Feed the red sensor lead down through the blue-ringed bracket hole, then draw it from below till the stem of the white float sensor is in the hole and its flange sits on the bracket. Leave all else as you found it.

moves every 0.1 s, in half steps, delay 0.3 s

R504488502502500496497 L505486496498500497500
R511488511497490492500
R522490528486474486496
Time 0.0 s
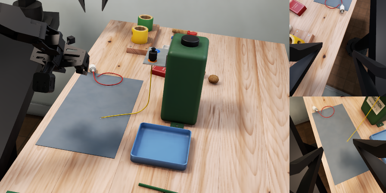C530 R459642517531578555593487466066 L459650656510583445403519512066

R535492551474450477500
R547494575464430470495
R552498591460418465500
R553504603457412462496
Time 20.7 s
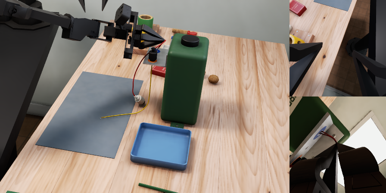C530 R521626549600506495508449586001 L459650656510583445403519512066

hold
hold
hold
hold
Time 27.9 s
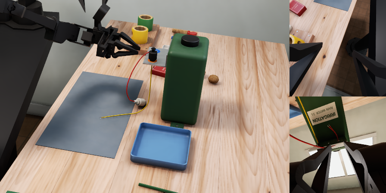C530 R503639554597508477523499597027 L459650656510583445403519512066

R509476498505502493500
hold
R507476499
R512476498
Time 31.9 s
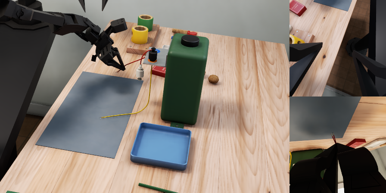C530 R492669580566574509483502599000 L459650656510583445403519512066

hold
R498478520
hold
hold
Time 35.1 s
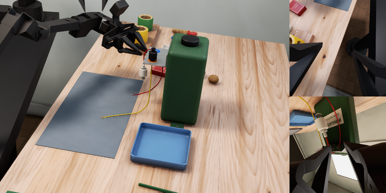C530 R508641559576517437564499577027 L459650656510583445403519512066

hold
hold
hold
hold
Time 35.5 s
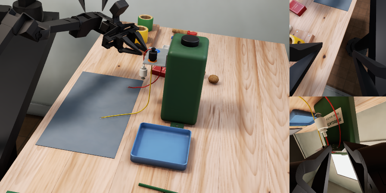C530 R508641559576517437564499577027 L459650656510583445403519512066

hold
hold
hold
hold
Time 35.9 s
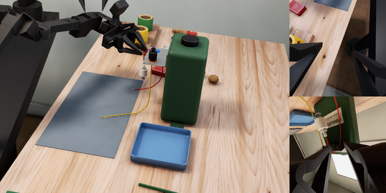C530 R508641559576517437564499577027 L459650656510583445403519512066

hold
hold
hold
hold
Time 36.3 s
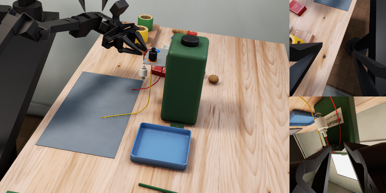C530 R508641559576517437564499577027 L459650656510583445403519512066

hold
hold
hold
R519476492500502490500
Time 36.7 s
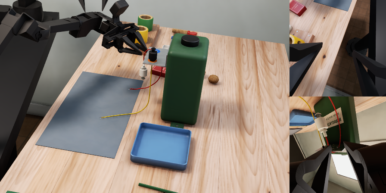C530 R508641559576517437564499577027 L459650656510583445403519512066

R536476484496502485497
R554478472492504481500
R566476461491506479496
R568476454494506482500
R564474452496506485500
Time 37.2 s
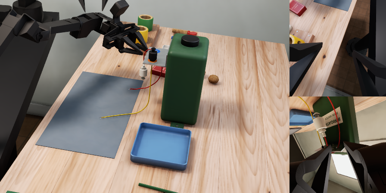C530 R510641559577514437564499577024 L459650656510583445403519512066

R551466457
R537458466
R521456478
R517454479504502492479
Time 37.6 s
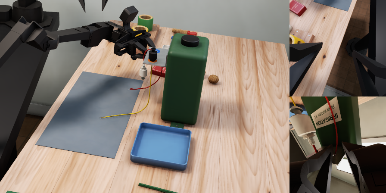C530 R519642552575506434566498575020 L459650656510583445403519512066

hold
R515454478503502490500
hold
hold
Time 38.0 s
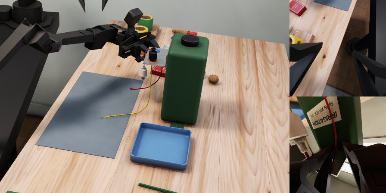C530 R521643551575507434566499575004 L459650656510583445403519512066

hold
hold
hold
hold
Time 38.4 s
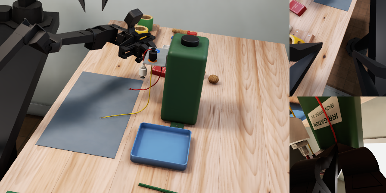C530 R521643551575506435566499575001 L459650656510583445403519512066

hold
hold
hold
R505448491505498491500
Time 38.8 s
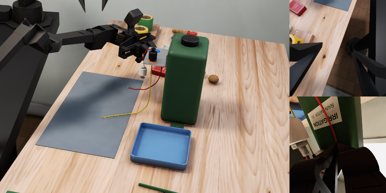C530 R521643551575506435566499575001 L459650656510583445403519512066

R494450505505494491500
R483456514507490492500
R472466522508488497500
R471478528504486502500
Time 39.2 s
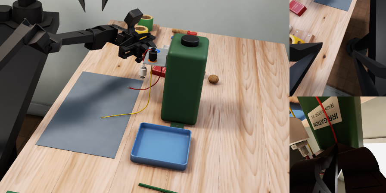C530 R521643551576506435565499576001 L459650656510583445403519512066

R475490527502488509500
R484500512499490511500
R490504497497494515500
R494500487496496514500
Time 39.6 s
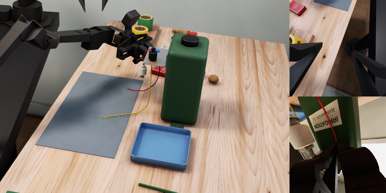C530 R518645554579507439561501579001 L459650656510583445403519512066

R496494482496496514500
R499486483499498508500
R501480482
R502478483506500501500
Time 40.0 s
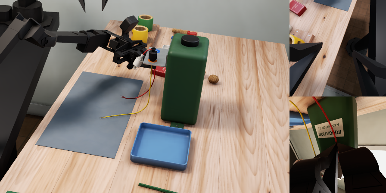C530 R517652554580513441558511581001 L459650656510583445403519512066

R503476485507500499500
R503474485509500498500
R502476486510500500500
R501480489511500501500
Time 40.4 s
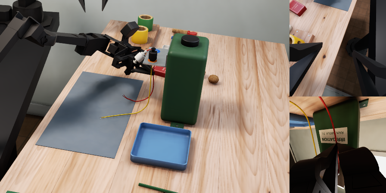C530 R516656552580516442556517581001 L459650656510583445403519512066

R501486492512500503500
R501490494514502504500
R501492494515502506500
R503486495517502505500
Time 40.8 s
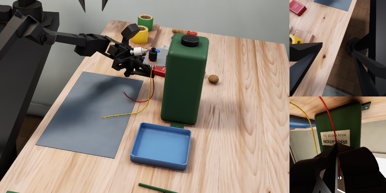C530 R516657551580519443555516582001 L459650656510583445403519512066

R506486495518502504500
R506484495518502504500
R506482498518502504500
R506482498520502502500
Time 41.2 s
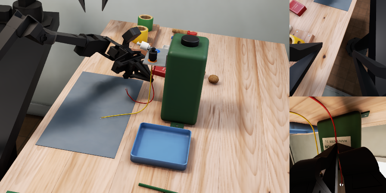C530 R516662550578527443555515582001 L459650656510583445403519512066

R504478499518502501500
hold
R506464498
hold
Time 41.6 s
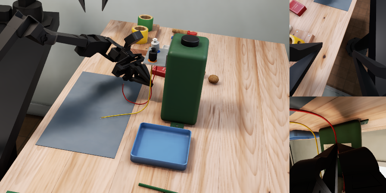C530 R516666550576534445554513583001 L459650656510583445403519512066

hold
hold
hold
hold
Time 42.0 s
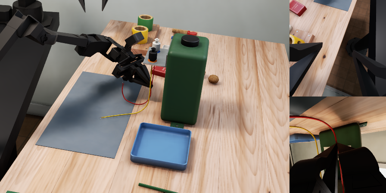C530 R516666550576536445554512583001 L459650656510583445403519512066

R490458500
R475454504507500492500
R458450508
R447448517
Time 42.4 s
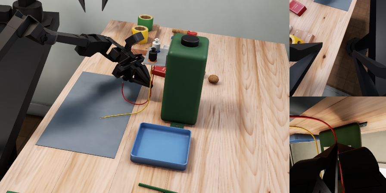C530 R516666550576536445554512583001 L459650656510583445403519512066

R446446519
R452446517505498493526
R469450512
hold
